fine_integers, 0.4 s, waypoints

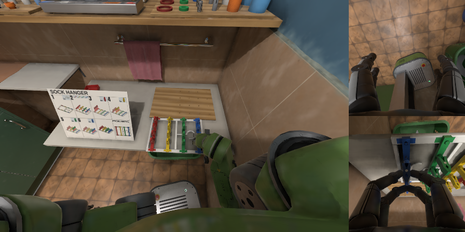R 331 -208 896, 51 -13 -85, 24 97 0, 11, tips 19 -13 145, 18 13 145, -18 5 142, -18 -5 142. L 82 439 684, 0 0 -100, 91 -42 0, 126, tips 18 74 147, 18 -74 147, -18 -74 147, -18 74 147. Base. Head -12 54. Camera 101 -15 1468, 57 -12 -81, -20 -98 0
33141,-20768,89600,3189,25742,-909,1068,1891,-1341,14535,1842,1327,14507,-1842,468,14217,-1842,-503,14203,8247,43942,68406,26469,16877,53,12610,1842,7399,14658,1842,-7396,14661,-1842,-7407,14654,-1842,7406,14655,0,0,0,-2017,9490

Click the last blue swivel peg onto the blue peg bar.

33161,-20792,88810,3182,25780,-890,0,1878,1166,13187,1842,-2184,12407,-1842,-2116,12447,-1842,2104,12571,8278,43957,68399,26478,16879,39,12610,1842,7400,14657,1842,-7396,14661,-1842,-7409,14653,-1842,7408,14653,5,-5,-2,-2015,9489
